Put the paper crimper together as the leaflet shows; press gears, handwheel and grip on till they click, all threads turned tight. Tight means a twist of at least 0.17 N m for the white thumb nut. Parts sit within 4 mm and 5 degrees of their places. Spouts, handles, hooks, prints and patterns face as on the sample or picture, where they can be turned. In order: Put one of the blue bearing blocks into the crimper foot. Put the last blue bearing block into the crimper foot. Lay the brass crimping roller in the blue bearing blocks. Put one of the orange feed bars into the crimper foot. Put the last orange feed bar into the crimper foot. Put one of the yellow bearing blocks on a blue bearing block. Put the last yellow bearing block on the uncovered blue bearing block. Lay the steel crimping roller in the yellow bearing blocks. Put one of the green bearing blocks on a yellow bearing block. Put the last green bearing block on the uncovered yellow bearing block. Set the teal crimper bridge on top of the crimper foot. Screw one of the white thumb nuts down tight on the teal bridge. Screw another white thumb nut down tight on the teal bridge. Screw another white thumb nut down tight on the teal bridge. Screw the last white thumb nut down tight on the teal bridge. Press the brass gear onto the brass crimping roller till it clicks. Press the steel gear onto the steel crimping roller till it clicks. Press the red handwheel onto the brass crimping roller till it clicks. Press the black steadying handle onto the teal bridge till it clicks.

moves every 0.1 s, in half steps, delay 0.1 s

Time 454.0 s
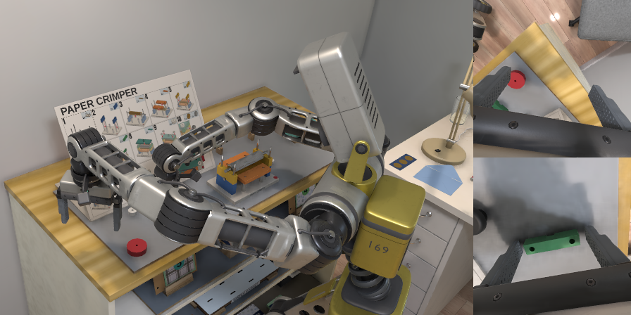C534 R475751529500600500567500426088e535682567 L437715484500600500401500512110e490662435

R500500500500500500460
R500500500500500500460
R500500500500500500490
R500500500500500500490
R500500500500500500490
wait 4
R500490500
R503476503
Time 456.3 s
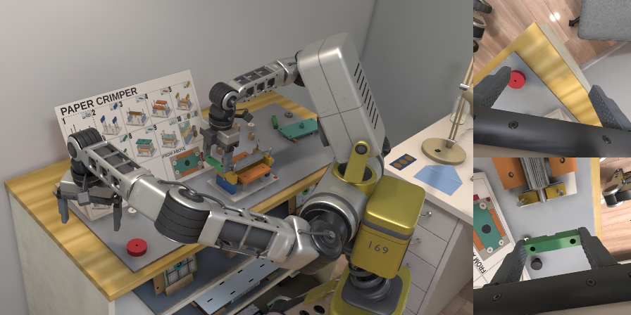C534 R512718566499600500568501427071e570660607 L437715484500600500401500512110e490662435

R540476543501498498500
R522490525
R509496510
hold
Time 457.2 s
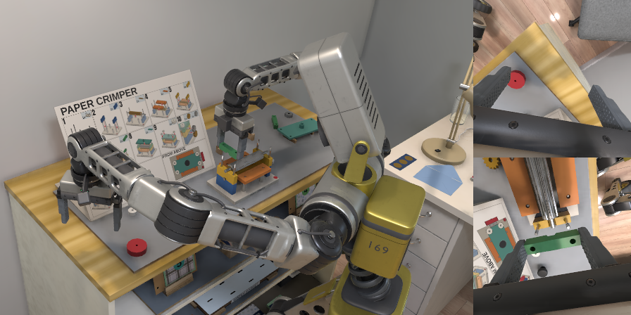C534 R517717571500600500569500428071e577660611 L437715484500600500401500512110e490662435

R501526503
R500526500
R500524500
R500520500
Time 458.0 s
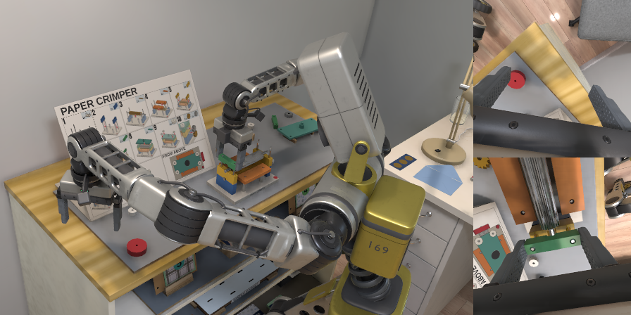C534 R517726571500600500569500428071e576664612 L437715484500600500401500512110e490662435

R500514500
R500528500
R500526500
R500516500
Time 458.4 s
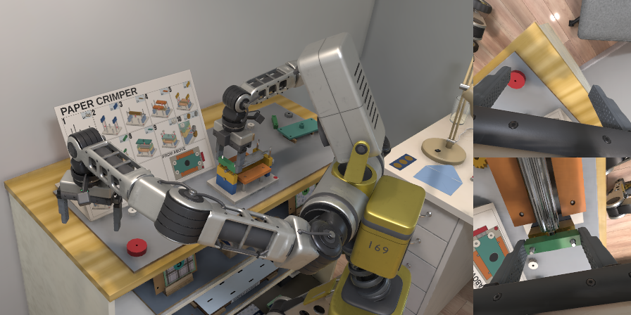C534 R517729571500600500569500428071e575665613 L437715484500600500401500512110e490662435

R500508500
hold
hold
R500500500500500500510
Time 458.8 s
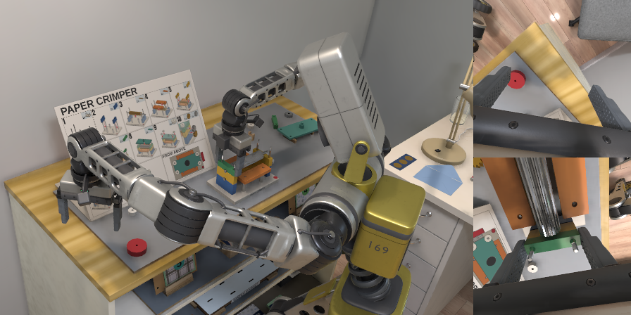C534 R517731571500600500569500428071e575666613 L437715484500600500401500512110e490662435

R500500500500500500509
hold
hold
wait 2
R500490500
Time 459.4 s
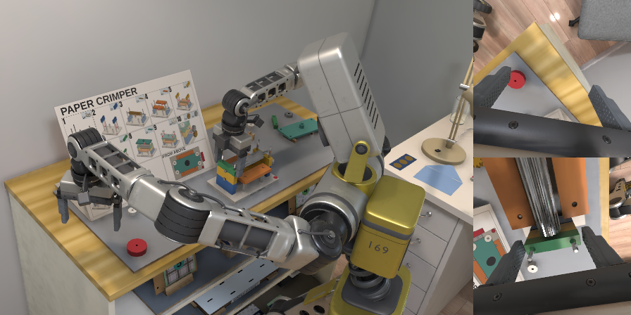C534 R517731571500600500569500428080e575666613 L437715484500600500401500512110e490662435

R500478500
R501460503e510482498
R504452510500502500500e516476498
R511458531500506500500
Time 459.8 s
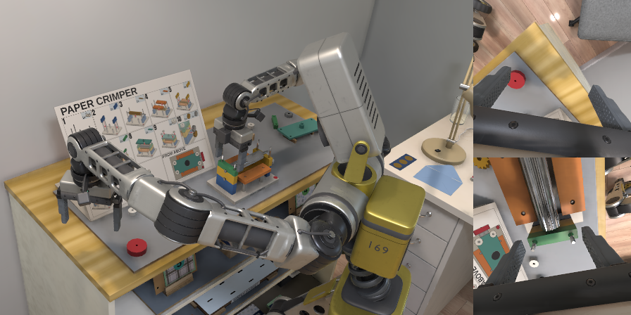C534 R517722573499600500568501427080e577662613 L437715484500600500401500512110e490662435

R521470552500510500503
R532486574500514500500
R538496590500516500500
R539500597500518500500
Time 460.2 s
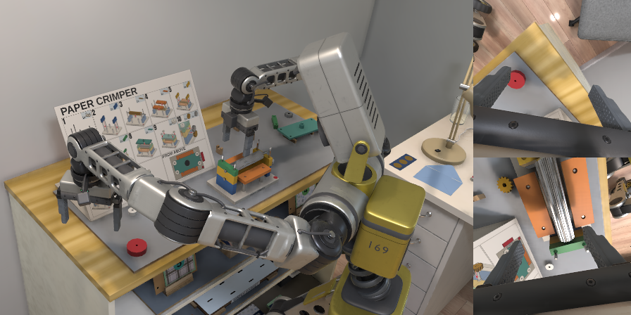C534 R523719587499600500561501421083e589664618 L437715484500600500401500512110e490662435

R539500597500518500500e568518520
R540500595501518498500
R540502595501518498500
R540506595500518500500
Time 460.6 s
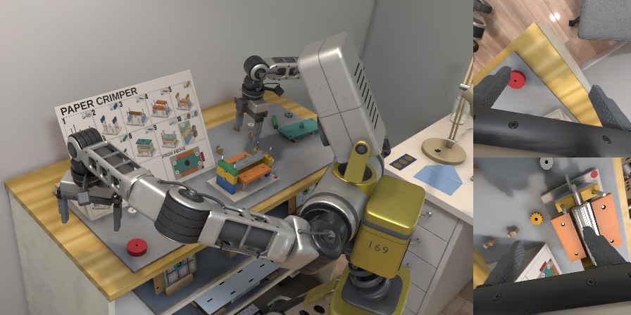C534 R532719608499600500550500413083e603669622 L437715484500600500401500512110e490662435

R540510595500518500500
R539516592501518498500
R537522592501518498500
R537524592502518501500e530518502
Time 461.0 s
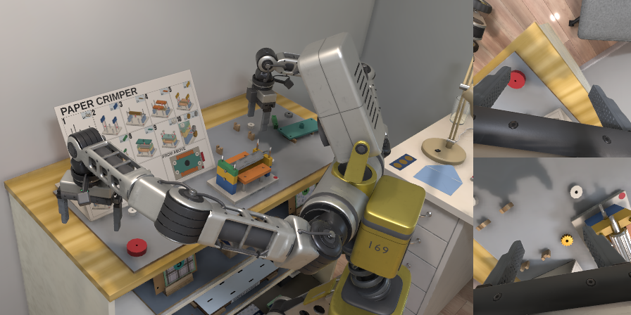C534 R541723629500600499537499407083e613675623 L437715484500600500401500512110e490662435

R539526592502518501500e526512500
R539528592502518501500
R537528592501516498500
R537528592501516498500
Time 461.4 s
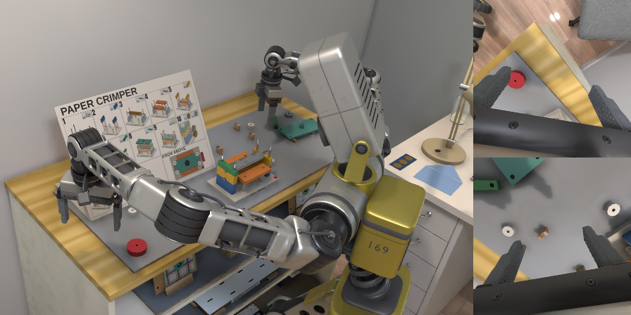C534 R549729649500600500525500403083e617678623 L437715484500600500401500512110e490662435

R537526592502518501500
R539526592502518501500
R538528590500516500500
R530530578500514500500
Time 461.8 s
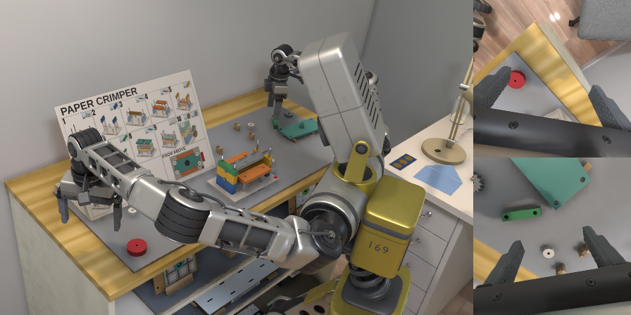C534 R559736672499600499510499401083e614680624 L437715484500600500401500512110e490662435

R524528562503512499500
R514524539503508499500
R506518518
hold
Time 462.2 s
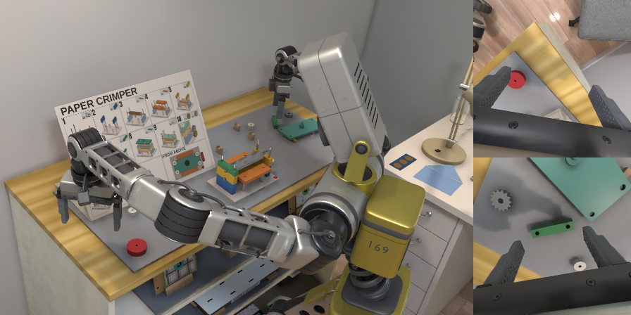C534 R562740679500600500505500400083e609682624 L437715484500600500401500512110e490662435

hold
hold
R500500500
R500502500
R501510498
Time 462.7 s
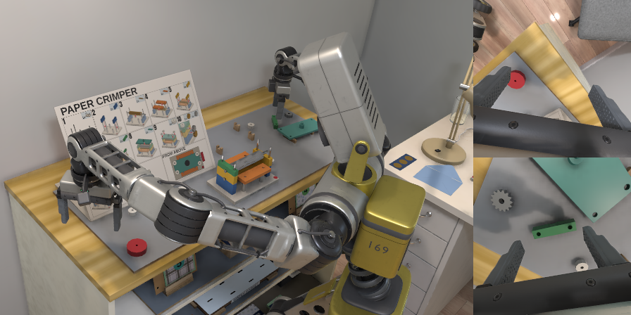C534 R562740679500600500505500400083e609682624 L437715484500600500401500512110e490662435

R499520497
R499530497
R499536497
R501532498
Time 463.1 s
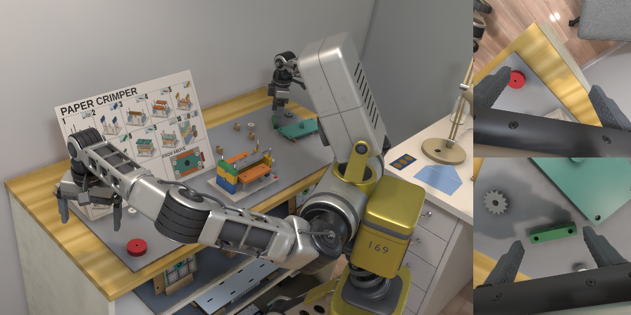C534 R561746678500600500505500400083e609684625 L437715484500600500401500512110e490662435

R501526498e501500498
R499520497
R498514499
hold
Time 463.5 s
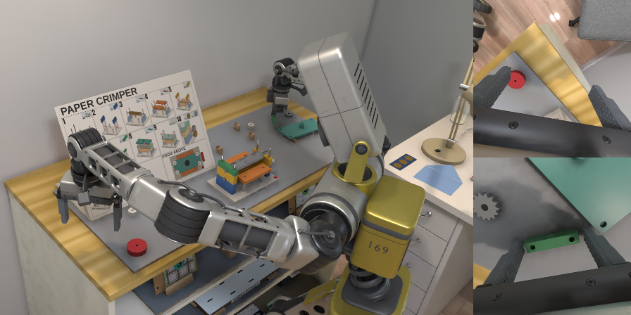C534 R561751678500600500505500400083e609684625 L437715484500600500401500512110e490662435

hold
R500500500500498500460
R500500500500498500460
R500500500500500500460
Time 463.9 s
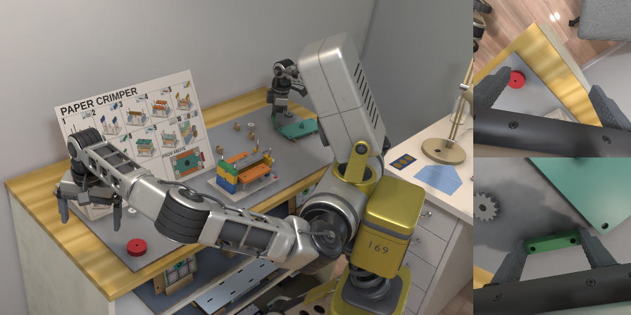C534 R561751678500600500506500400071e609685625 L437715484500600500401500512110e490662435

R500500500500500500490
R500500500500500500490
R500500500500500500490
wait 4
R500490500
R499478497
R496462483500496500500
R491452464500492500500
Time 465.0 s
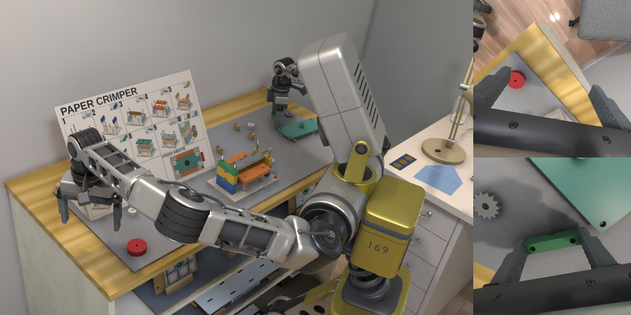C534 R561747676500600500507500400071e611683624 L437715484500600500401500512110e490662435

R487452438500484500500
R483458417500480500500
R481462405500478500500
R478464402498476499500
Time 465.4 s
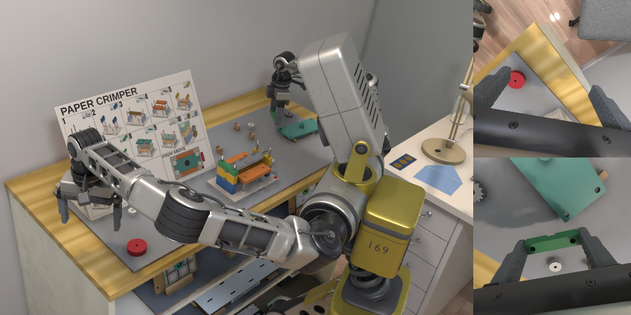C534 R558738663500600501519501402071e620682623 L437715484500600500401500512110e490662435

R479466400498474499500
R479466400497474501500
R479466400497476501500
R477466399498476499500e494484500
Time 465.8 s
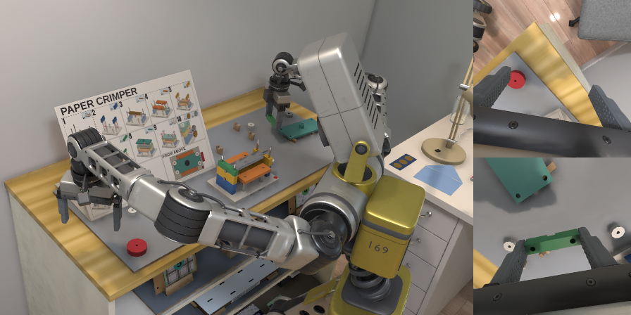C534 R554730641499600501537501407071e624682622 L437715484500600500401500512110e490662435

R477464399498474499500e485478500
R479464400498474499500e480476500
R479466400498476499500
R479466400498476499500
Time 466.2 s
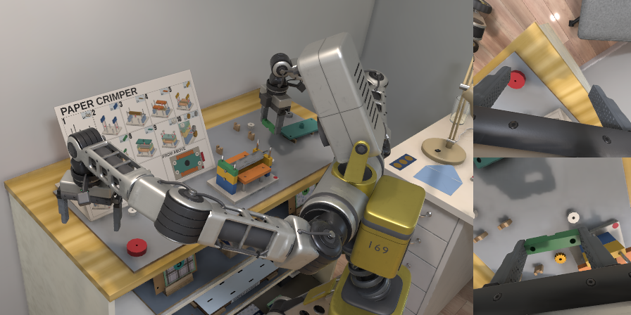C534 R549723619499600501554501416071e620677623 L437715484500600500401500512110e490662435

R481468407498476499500
R483472417498478499500
R486484440498486499500
R492494466497492501500
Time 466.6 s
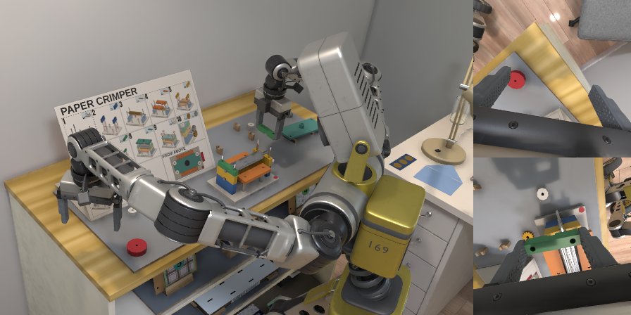C534 R545716600500600501567500426071e612671622 L437716484500600500401500512110e490662435

R497498486
hold
hold
hold
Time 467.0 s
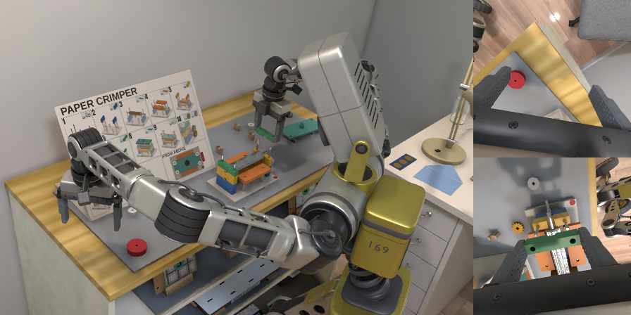C534 R544716597500600499569500427071e612671622 L437715484500600500401500512110e490662435

R499510502
R497522501e501496498
R498526499503500499500
R500524500
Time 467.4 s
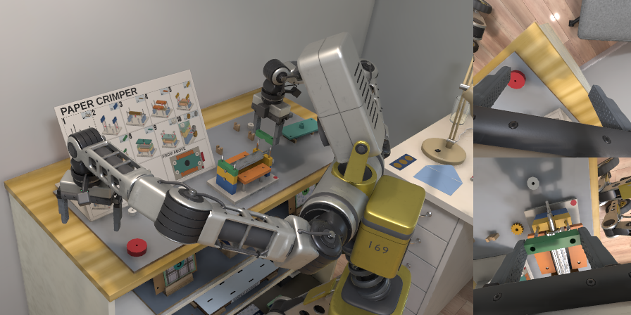C534 R544719597500600500569500427071e612671622 L437716484500600500401500512110e490662435

R500526500500500500500
R500526500
R500520500
R500516500
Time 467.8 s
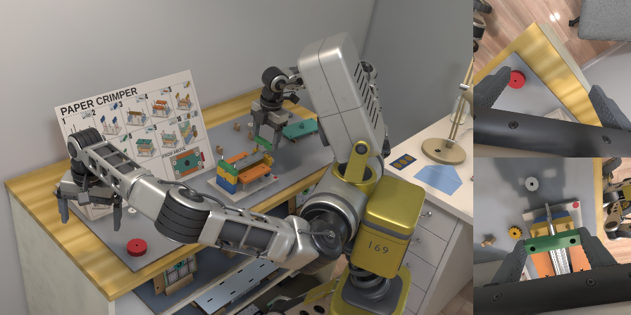C534 R544725597500600500569500427071e612673623 L437715484500600500401500512110e490662435

R500510500
hold
hold
R500514500
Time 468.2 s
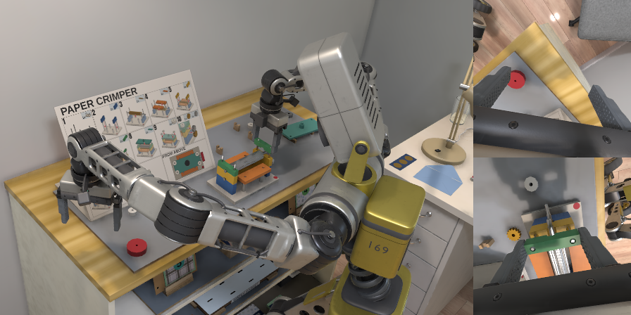C534 R544726597500600500569500427071e612673623 L437715484500600500401500512110e490662435

R500526500
R500526500
R500518500
hold
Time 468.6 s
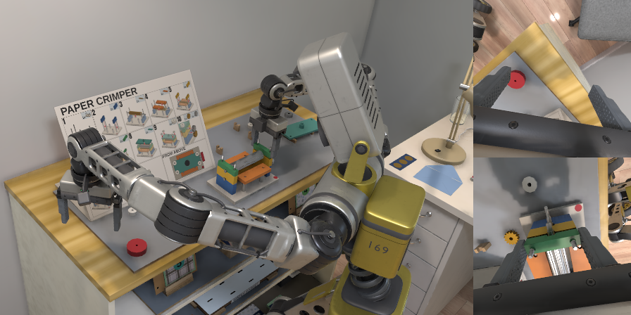C534 R544731597500600500569500427071e612675623 L437715484500600500401500512110e490662435

hold
hold
R500500500500500500510
R500500500500500500509
hold
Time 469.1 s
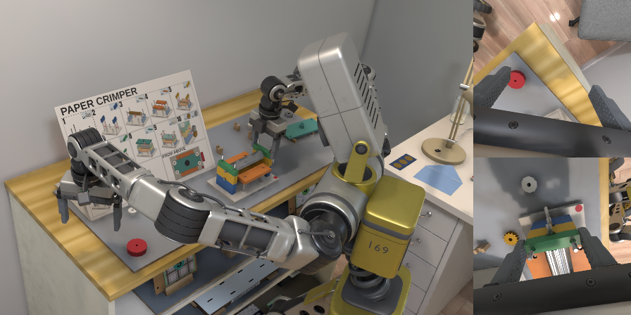C534 R544731597500600500569500428080e612675623 L437715484500600500401500512110e490662435

hold
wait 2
R500490500
R500478500
R501462503
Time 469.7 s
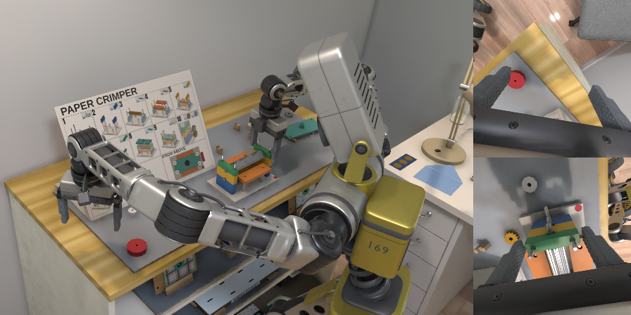C534 R544729597500600500569500427080e612674623 L437715484500600500401500512110e490662435

R503452508
R514458523
R525476543500502500508
R536496565500504500500
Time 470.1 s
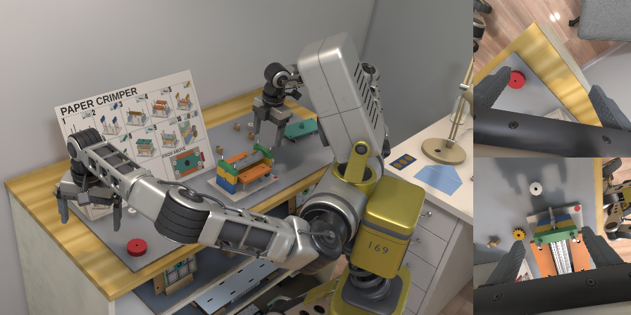C534 R547720602500600500568500427088e616674623 L437715484500600500401500512110e490662435

R545512580500504500500
R550520586500504500500
R551522589500506500500
R551522589
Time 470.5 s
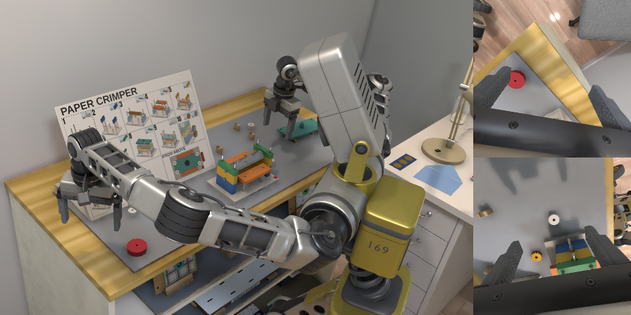C534 R557724621499600499566500425088e629683621 L437715484500600500401500512110e490662435

R550522588503504499500
R550520588503506499500
R550520588
R551522589500504500500
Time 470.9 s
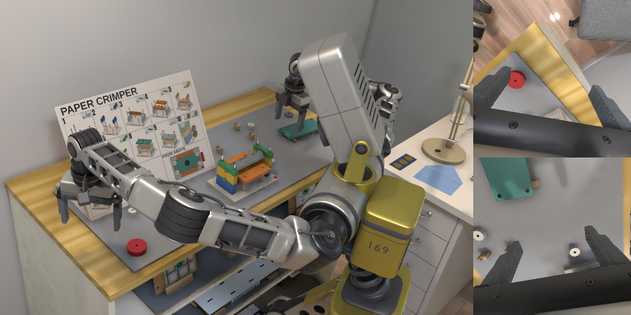C534 R569728640499600500563500423088e636689619 L437715484500600500401500512110e490662435

R552522587500506500500
R550520588
R549522586503504499500
R542524574503504499500
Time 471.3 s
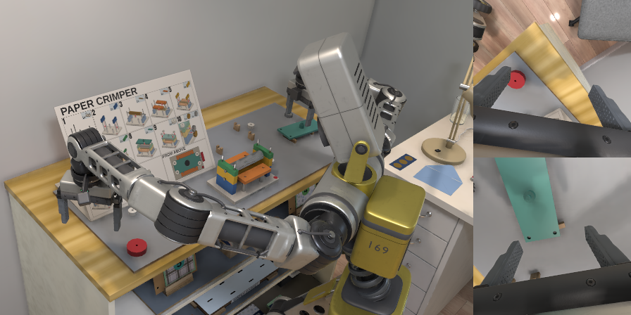C534 R580733659499600499560500420088e638690618 L437715484500600500401500512110e490662435

R533524560
R519520538500502500500
R508516516
R502510505
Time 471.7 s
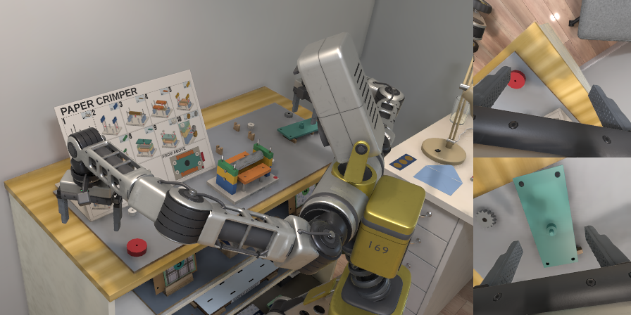C534 R585738668499600499559500419088e637690619 L437715484500600500401500512110e490662435

hold
hold
hold
R499510497
R497522497
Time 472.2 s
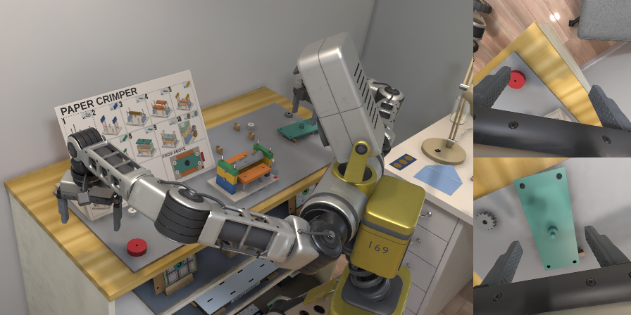C534 R585739668500600500559500419088e637690619 L437715484500600500401500512110e490662435

R499528497
R498528499
R498530499
R500528500
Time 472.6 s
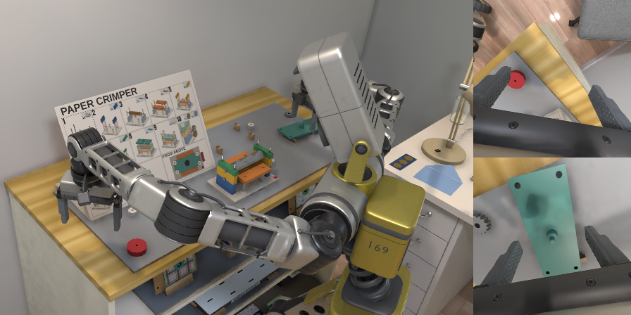C534 R585745668500600500559500419088e637690619 L437715484500600500401500512110e490662435

R500524500
R500518500502500501500
R500510500
hold
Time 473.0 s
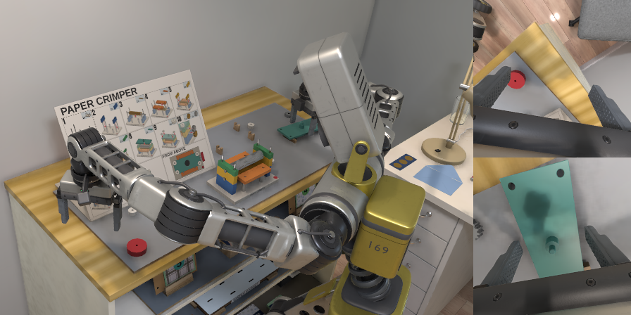C534 R585750668499600500559501419088e637691618 L437715484500600500401500512110e490662435

hold
R500500500500500500460
R500500500500500500460
R500500500500500500460
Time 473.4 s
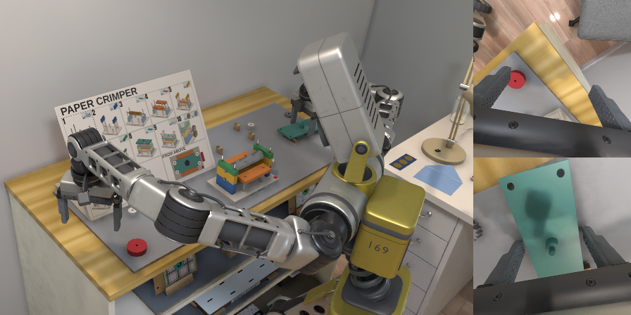C534 R585750668499600500559501419071e637691618 L437715484500600500401500512110e490662435

R500500500500500500490
R500500500500500500490
R500500500500500500490
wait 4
R500488500
R498476495
R487462479
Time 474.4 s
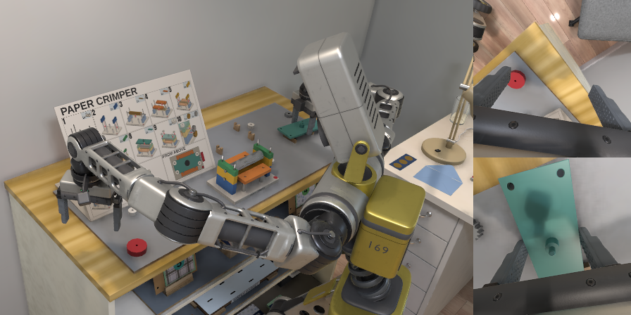C534 R584747668499600500559501419071e638690618 L437715484500600500401500512110e490662435

R477452462
R464450441500498500500
R454454424500496500500
R449456415500496500500
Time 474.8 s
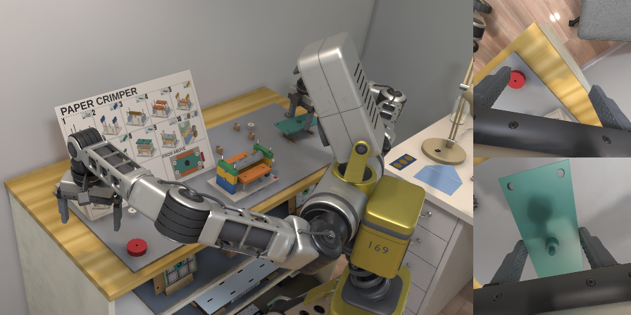C534 R577737656499600501560501420071e639690618 L437715484500600500401500512110e490662435

R450456414498496499500
R450456414497496501500
R449456415
R450456414498496499500
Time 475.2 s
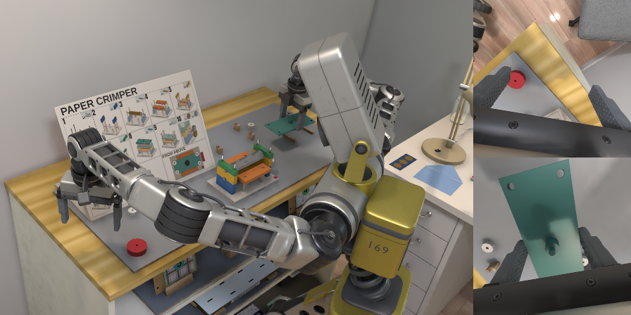C534 R566728637499600501562501422071e635688619 L437715484500600500401500512110e490662435

R448458413
R448464413500496500500e454468511
R448472413499496502500
R447480410499496502500
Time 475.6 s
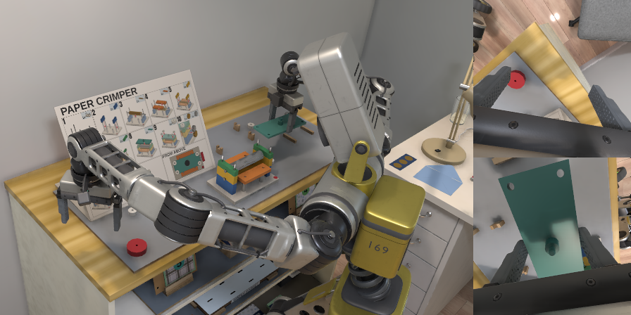C534 R555720618499600501564501424071e625682622 L437715484500600500401500512110e490662435

R446492408498496499500
R444496407498496499500
R444496407e425460499
R446496406499496502500
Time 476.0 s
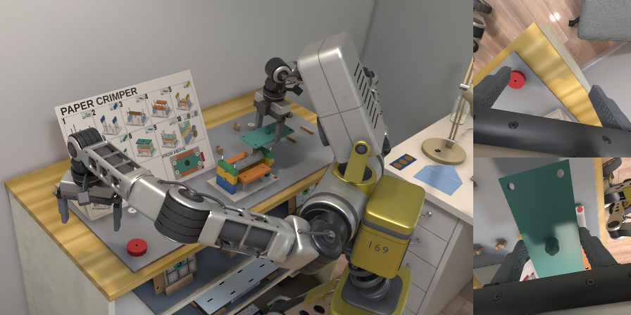C534 R541718595500600500567500425071e609675623 L437716484500600500401500512110e490662435

R446494408499496502500
R448498413498496499500
R453500421
R467502445499498502500
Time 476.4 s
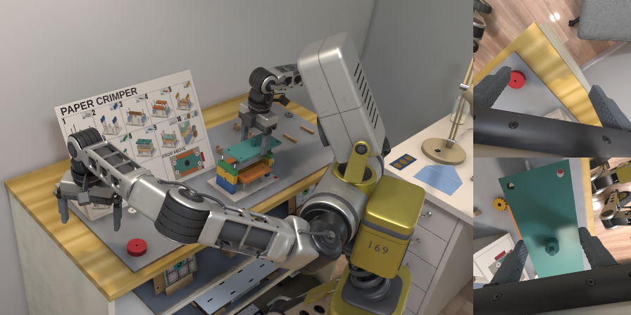C534 R532718578500600500568500427071e591668619 L437715484500600500401500512110e490662435

R481502468
R492502488
hold
hold
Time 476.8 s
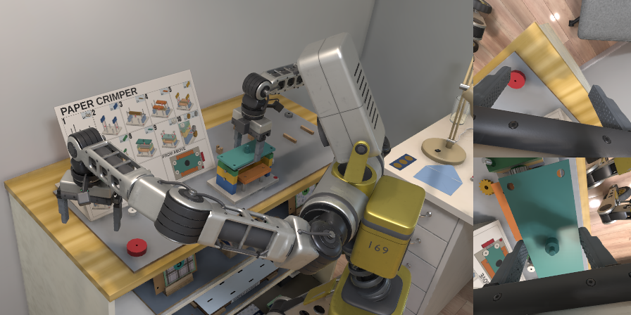C534 R529719574499600500569500427071e587667618 L437715484500600500401500512110e490662435

hold
R502500512
R503500523
R504502532
R504504536e523504507
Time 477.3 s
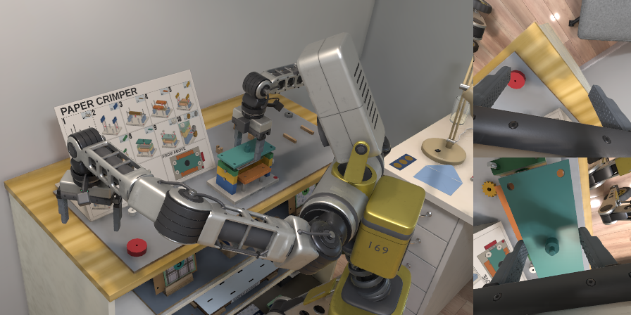C534 R530719577499600500569500427071e589669619 L437715484500600500401500512110e490662435

R505506535
R504508528
R502514516
R500518506
